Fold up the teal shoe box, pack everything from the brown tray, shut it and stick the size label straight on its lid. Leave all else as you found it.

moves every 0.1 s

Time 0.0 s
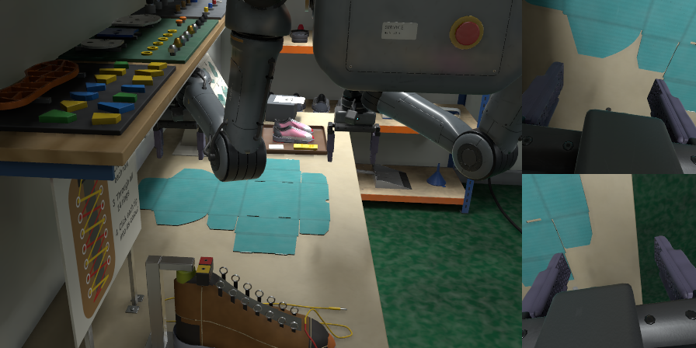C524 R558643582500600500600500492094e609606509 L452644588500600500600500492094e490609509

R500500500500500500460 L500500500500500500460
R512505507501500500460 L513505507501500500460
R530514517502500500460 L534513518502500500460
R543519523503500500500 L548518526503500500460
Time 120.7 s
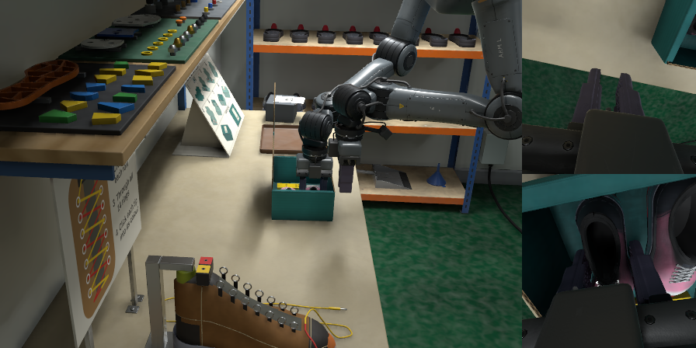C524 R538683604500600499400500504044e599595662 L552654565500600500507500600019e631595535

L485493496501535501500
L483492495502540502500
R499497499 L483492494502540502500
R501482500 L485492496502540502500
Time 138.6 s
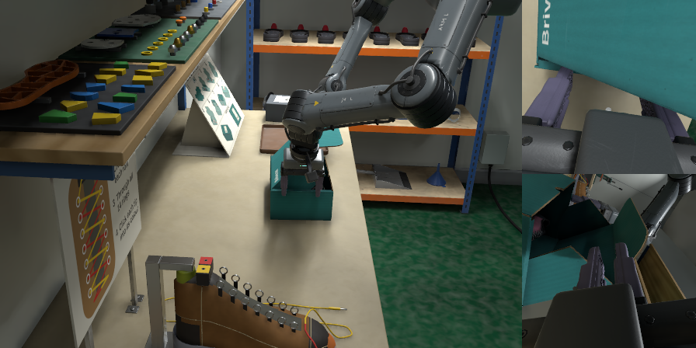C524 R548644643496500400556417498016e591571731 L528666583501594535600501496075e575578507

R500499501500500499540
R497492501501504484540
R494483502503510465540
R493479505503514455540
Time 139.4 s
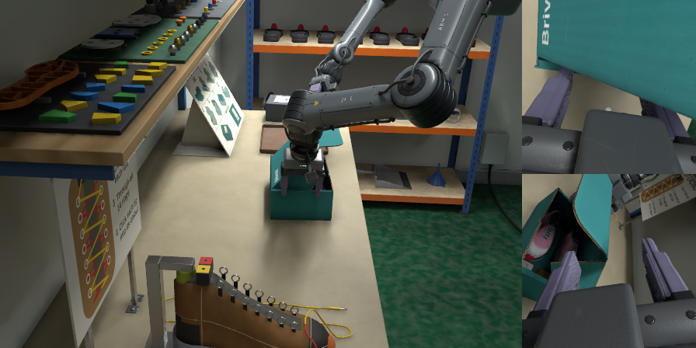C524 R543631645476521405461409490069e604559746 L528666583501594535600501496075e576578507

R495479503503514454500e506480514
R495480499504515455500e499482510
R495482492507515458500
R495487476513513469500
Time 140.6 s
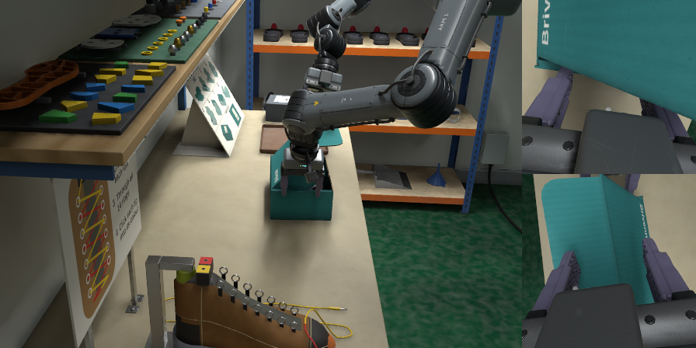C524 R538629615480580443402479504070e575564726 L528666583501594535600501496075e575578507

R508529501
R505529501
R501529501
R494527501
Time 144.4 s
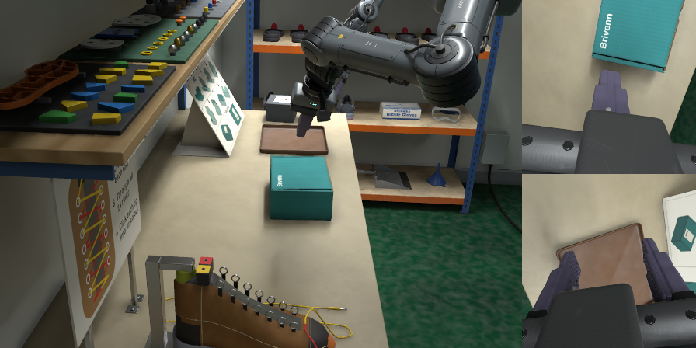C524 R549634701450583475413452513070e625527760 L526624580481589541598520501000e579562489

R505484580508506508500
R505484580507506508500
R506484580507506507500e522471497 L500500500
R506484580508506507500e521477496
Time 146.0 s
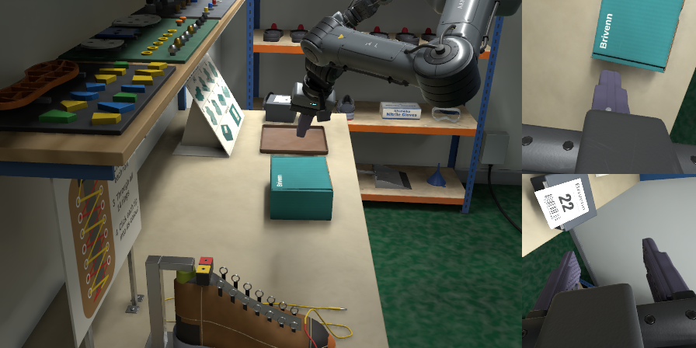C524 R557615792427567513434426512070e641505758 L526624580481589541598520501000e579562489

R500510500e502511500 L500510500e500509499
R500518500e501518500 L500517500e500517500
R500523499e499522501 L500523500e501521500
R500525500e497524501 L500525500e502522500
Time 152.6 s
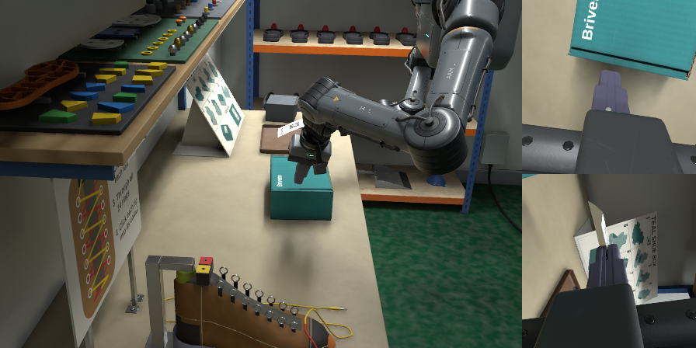C524 R540646660401514504486401500000e639617720 L525655580481589541598520501000e578593489

R497504433500498500500
R497508438
R498512444
R499514448e493513452
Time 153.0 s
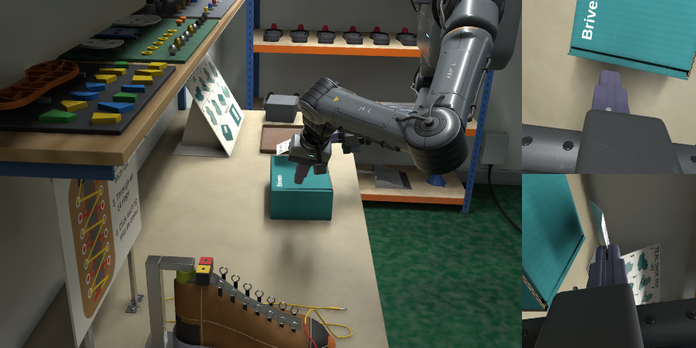C524 R538649632401513503487401500000e638628695 L526655580481589541598520501000e578593489

R499514452e492509456
R499508469
R500503490
hold
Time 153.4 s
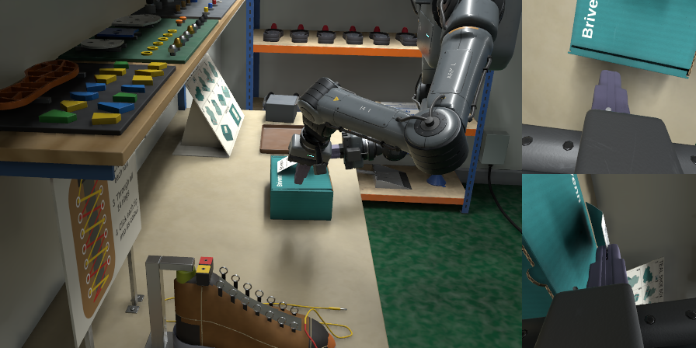C524 R538653618401513503487401500000e636630682 L526655580481589541598520501000e578593489

hold
R500504500 L494500522
R501509501 L489501546499500500500
R502510504 L486501557
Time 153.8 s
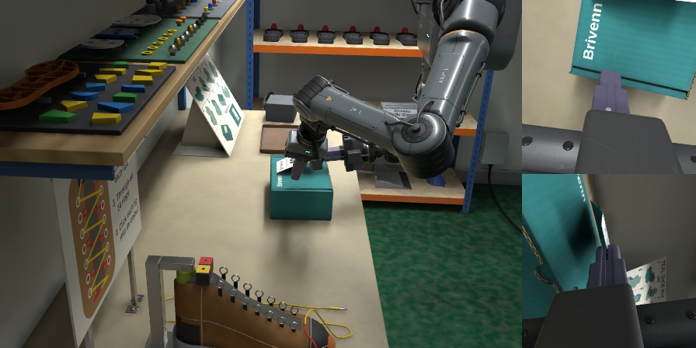C524 R538655618401514502486401500000e636630682 L523655590481590540598520501000e572600498

R503511502 L487500555498499500500e461513547
R504511498 L489501552e458501544
R502509499 L489504551e464499542
R501506501 L493514543499500500500
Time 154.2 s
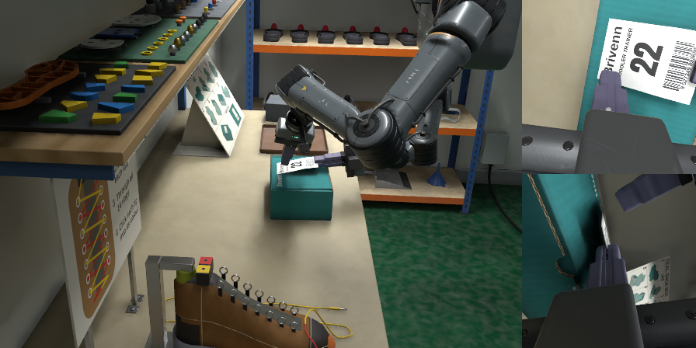C524 R540659619401514502486401500000e637630681 L518656614481590538598520501000e556603518

L499522532
L501520516
L501512503
L500506498
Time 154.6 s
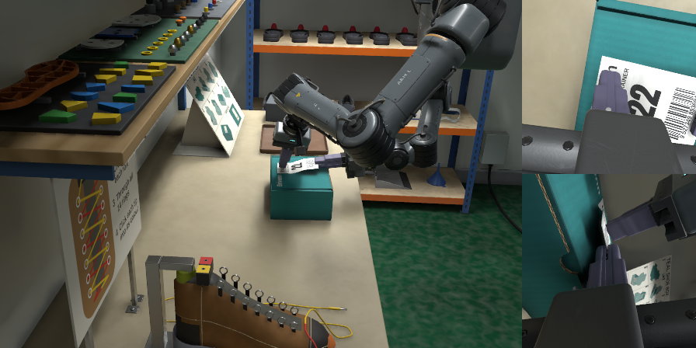C524 R540660619401514503486401500000e637630681 L518663623481591538598520501000e555606526

hold
hold
R500498499500499500516
R499496499
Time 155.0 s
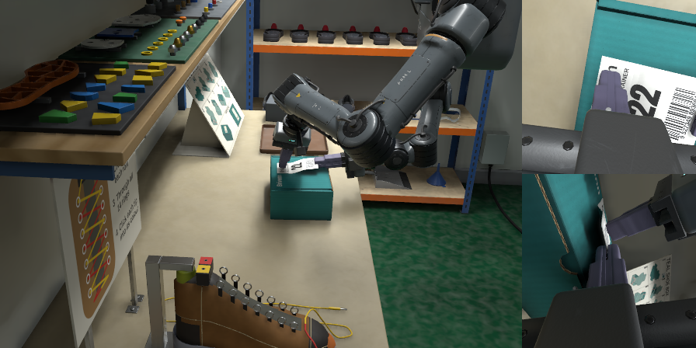C524 R540660619401514502486401500000e637630682 L518663623481590538598520501000e555606526

hold
hold
hold
R503499499
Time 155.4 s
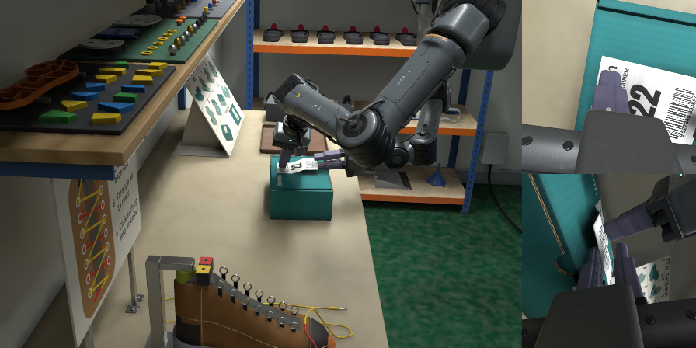C524 R540659619401514502486401500016e637630682 L518663623481590538598520501000e555606526

R517497499500500500500e518496499
R531495502e530493502
R536494512500500498500e535490513
R531492524500500498500e534487523 L501504498
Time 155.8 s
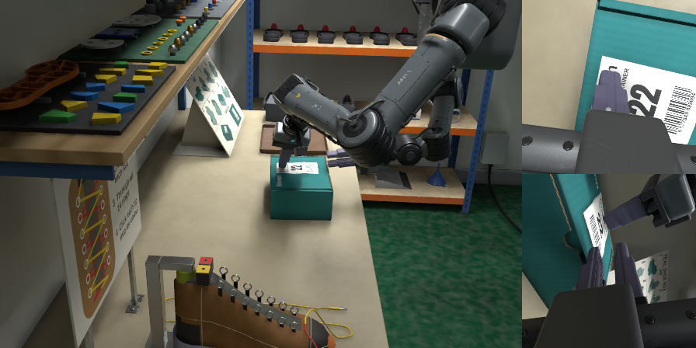C524 R550657621401515502485401500016e648627684 L517663623481590538598520501000e555606526

R526491534500500497500 L503499498
R522490540500500496500 L507494498
R520490543500500496500 L521495499
R519490543500500496500 L533501499
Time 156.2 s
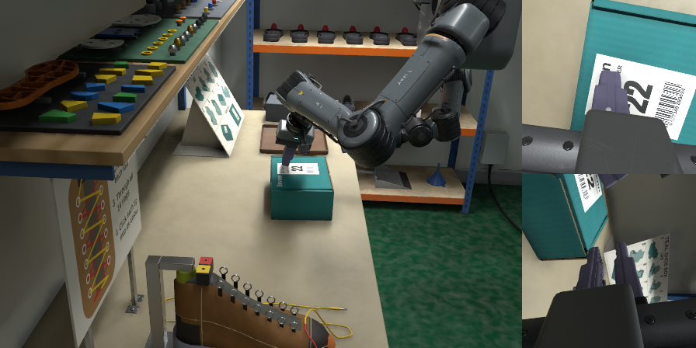C524 R561653638402521502479402500016e658620701 L522661622481591538598520501000e556606525

R520490542500500496500 L526508499
R518491539500501497500 L509510500
R509495525500501498500 L501508500
R503499508 L501506500
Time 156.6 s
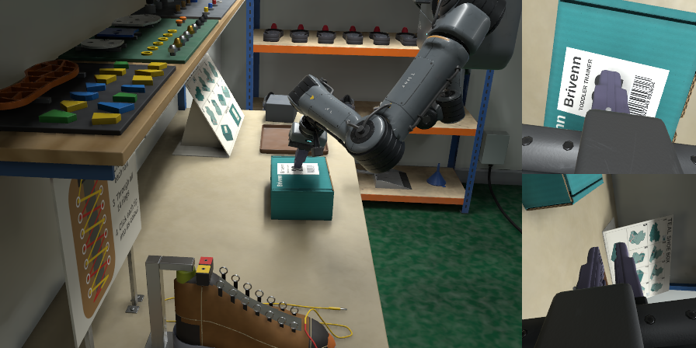C524 R568649653403526502474403500016e661610717 L528663622480590538598521501000e559608523

L502500500
L506494500
L520495500
L529501499
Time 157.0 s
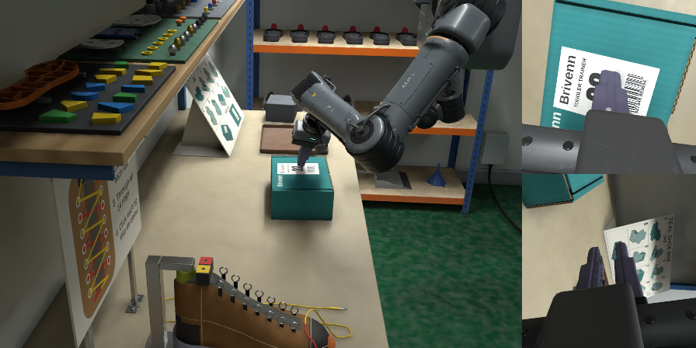C524 R568649653403526502474403500016e661610717 L532661622481591538598520501000e559609523

L522508499
L509511500
L503509500
L502507500
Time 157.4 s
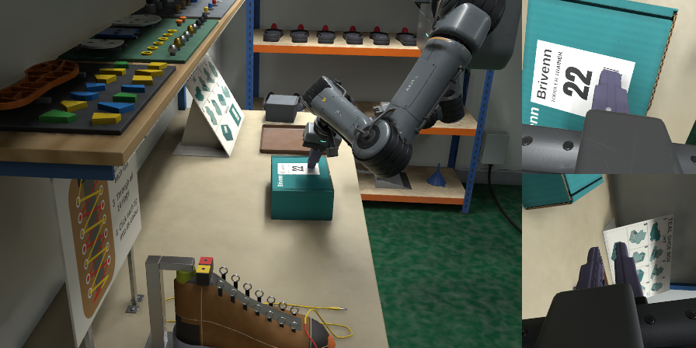C524 R568649653403526502474403500016e661610717 L538663622480590538598521501000e563610521

L502500500
L502493500
L501493500
hold
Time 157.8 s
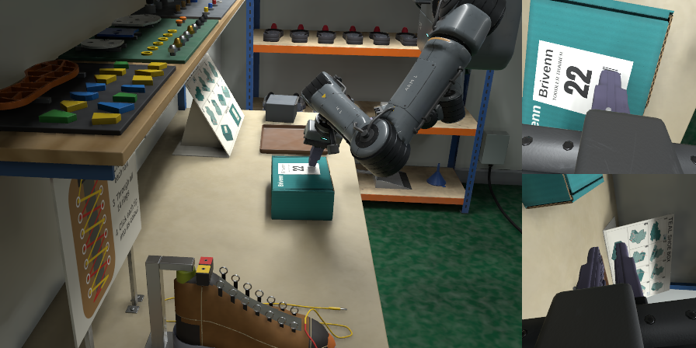C524 R568649653403526502474403500016e662610717 L538661622481591538598520501000e561610522

hold
L500499501
hold
hold
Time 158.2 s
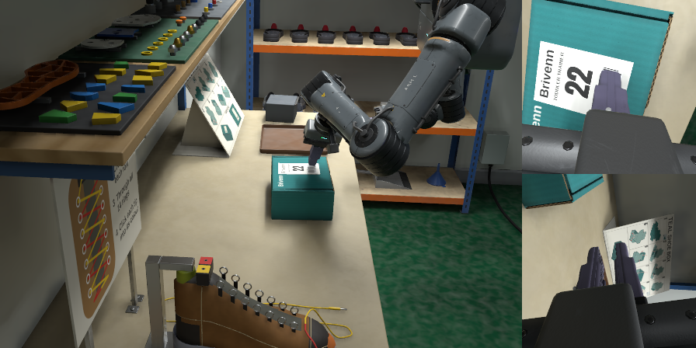C524 R568649653403526502474403500016e661610717 L538661622481591538598520501000e561610522

R500500500500500500534 L496482487500500500540e488485489
L492466472500500500540e476465474
L487472458501500500540e487459458
L486485450501500500540e509466449
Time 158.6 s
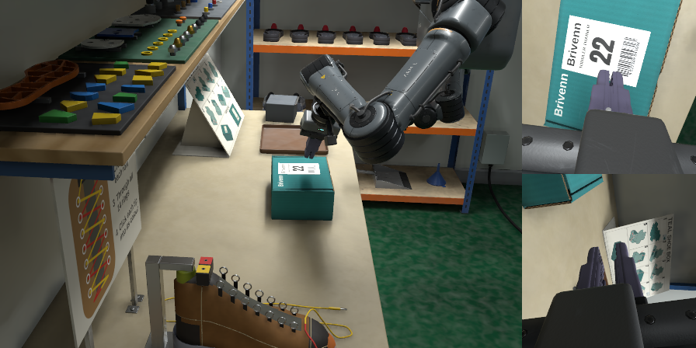C524 R568649653403526502474403500023e661610717 L534650608480590539598521502009e555598512

L487492447501500500540
L486494448502500500534
L485494448
L486493451501501500500
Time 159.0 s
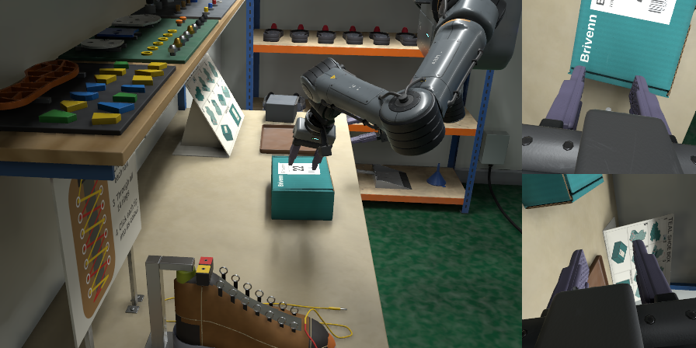C524 R568649653403526502474403500050e661610717 L528647585480589540598521502050e567585490

L492496471
L497499491
hold
hold
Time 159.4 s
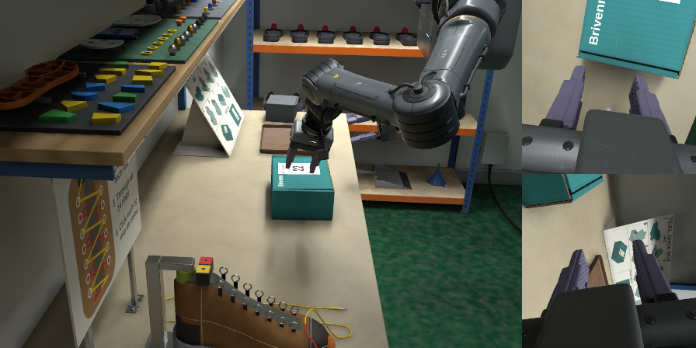C524 R568649653403526502474403500050e661610717 L526647581481589541598521501050e571580485

hold
hold
hold
hold
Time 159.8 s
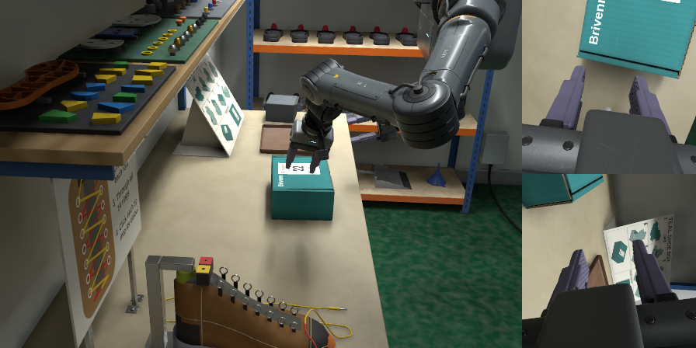C524 R568649653403526502474403500050e661610717 L526647580481589541598521501050e571580485

hold
hold
hold
hold
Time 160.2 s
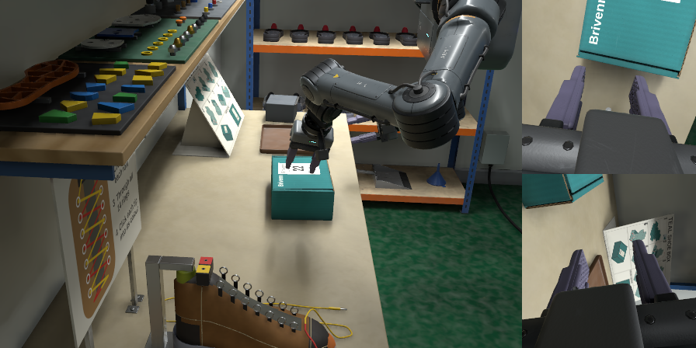C524 R568649653403526502474403500050e661610717 L526647580481589541598521501050e571580485

done
